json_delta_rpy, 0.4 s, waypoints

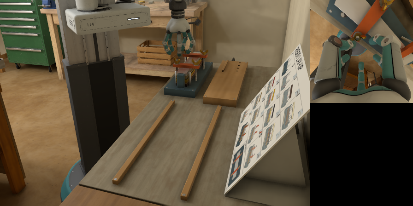R 195 331 93, 0 0 -100, 49 -87 0, 64, tips 0 -34 144, 41 -13 147, 25 35 147, -25 34 147, -41 -13 147. Camera 1382 -328 491, -82 36 -44, 43 90 -5

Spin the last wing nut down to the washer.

{"arm": {"position": {"x": 5.3, "y": 26.3, "z": -0.3}, "rotation": {"roll": 0.1, "pitch": 0.1, "yaw": 0.2}, "grip": 0.46, "thumb": {"thumb_x": 0.0, "thumb_y": -13.5, "thumb_z": 2.5}, "index": {"index_x": -0.2, "index_y": 0.0, "index_z": 0.0}, "middle": {"middle_x": -0.1, "middle_y": -0.3, "middle_z": 0.0}, "ring": {"ring_x": -0.2, "ring_y": 0.1, "ring_z": -0.2}, "little": {"little_x": 0.2, "little_y": 0.0, "little_z": 0.0}}}
